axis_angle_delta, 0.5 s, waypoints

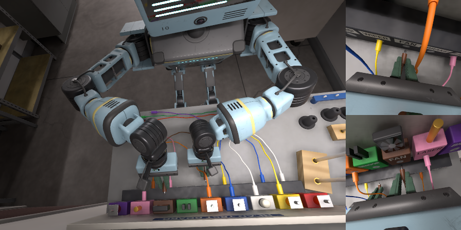R 660 -157 166, 51 0 -86, 0 -100 0, 12. L 626 -18 45, 49 1 -87, -1 -100 -2, 12. Base. Camera 676 -50 734, -41 -10 -91, 5 99 -14

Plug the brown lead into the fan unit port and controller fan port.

right position: 1.8 0.1 0.0; rotation: 0.52 0.85 -0.06 0.5; gripper: 0.0
left position: 1.8 -0.1 0.0; gripper: 0.0
base: 0.1 0.0 0.0
